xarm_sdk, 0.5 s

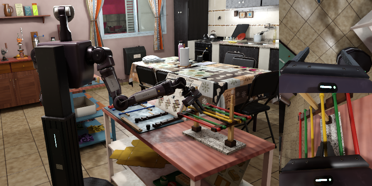R 178 -794 182, 0 -62 -78, -73 53 -42, 11. L 386 462 66, 13 9 -99, 0 -100 -9, 110. Base. Camera -1305 -993 725, 89 35 -27, 35 -93 -5
right.set_servo_cartesian([177.7, -794.1, 181.6, -151.6, -27.3, -139.9])
right.set_gripper_position(82)
left.set_servo_cartesian([386.1, 461.6, 65.6, -175.0, -7.2, -0.3])
left.set_gripper_position(850)
base.move(0.0, 0.0, 0.0)

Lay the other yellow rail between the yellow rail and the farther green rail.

right.set_servo_cartesian([177.3, -794.0, 160.2, -151.5, -27.3, -139.9])
right.set_gripper_position(0)
left.set_servo_cartesian([386.2, 461.5, 65.7, -175.1, -7.2, -0.3])
